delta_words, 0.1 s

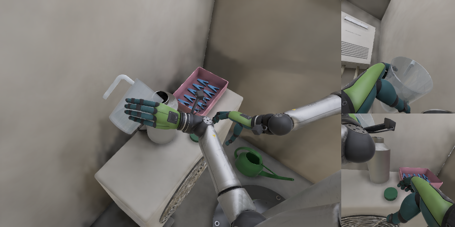R 205 805 438, -51 84 -17, -51 -14 85, 83, tips 15 -2 124, 21 96 125, 4 96 125, -13 96 122, -28 97 106. L -97 618 425, -92 23 32, 33 88 33, 96, tips 14 10 124, 21 -106 124, 4 -99 126, -13 -97 123, -28 -97 106. Camera 908, 1 84 54, 100 -1 0

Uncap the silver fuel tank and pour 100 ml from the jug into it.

R right 0 open 1t500500500i500500500m500500500r500500500l500500500 L right 5 down 2 tipnear 3 ccw 1 tipleft 3 close 15t501465503i500512503m501515500r501502500
